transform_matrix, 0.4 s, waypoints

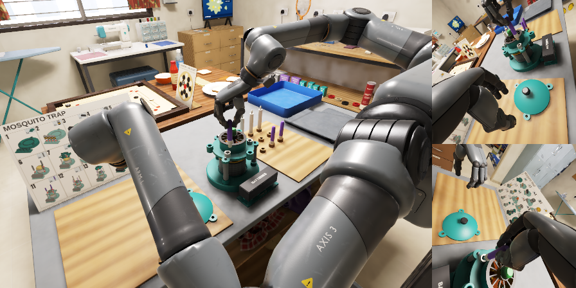R 465 180 255, 0 0 -100, 66 75 0, 7, tips 17 32 123, 24 54 124, 6 55 125, -13 42 57. L 420 448 203, 0 0 -100, -64 76 0, 45, tips 17 -16 124, 26 -78 125, 6 -78 124, -15 -78 121. Base. Camera -22 574 598, 68 -48 -55, -60 -80 -4
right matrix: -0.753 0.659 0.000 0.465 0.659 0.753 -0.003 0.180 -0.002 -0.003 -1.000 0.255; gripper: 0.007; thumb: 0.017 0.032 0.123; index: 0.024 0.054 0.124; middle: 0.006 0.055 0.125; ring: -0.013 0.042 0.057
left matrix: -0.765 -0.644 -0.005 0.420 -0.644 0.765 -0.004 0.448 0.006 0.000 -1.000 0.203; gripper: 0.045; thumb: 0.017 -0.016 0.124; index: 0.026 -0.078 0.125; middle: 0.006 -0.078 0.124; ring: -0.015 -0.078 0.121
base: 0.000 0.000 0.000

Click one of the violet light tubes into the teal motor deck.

right matrix: -0.755 0.655 0.004 0.470 0.655 0.755 0.012 0.183 0.005 0.011 -1.000 0.240; gripper: 0.000; thumb: 0.019 0.047 0.118; index: 0.023 0.046 0.121; middle: 0.006 0.047 0.120; ring: -0.013 0.041 0.058
left matrix: -0.765 -0.644 -0.004 0.420 -0.644 0.765 -0.004 0.447 0.006 0.000 -1.000 0.204; thumb: 0.016 -0.015 0.124
